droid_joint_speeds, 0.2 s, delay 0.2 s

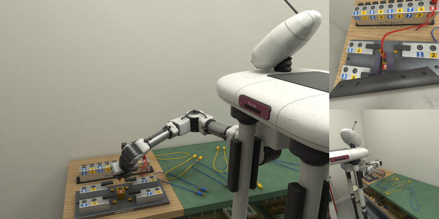R joints -16 93 -98 104 52 -93 106, 565 501 120, 62 18 -76, 28 -96 0, 13. Torso joints 667. Base. Camera -588 589 774, 93 -24 -29, -26 -96 -2

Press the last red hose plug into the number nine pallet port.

[-0.02, -0.02, -0.02, -0.01, -0.03, -0.01, 0.02, 1.00, 0.000, 0.000, 0.000, 0.00]
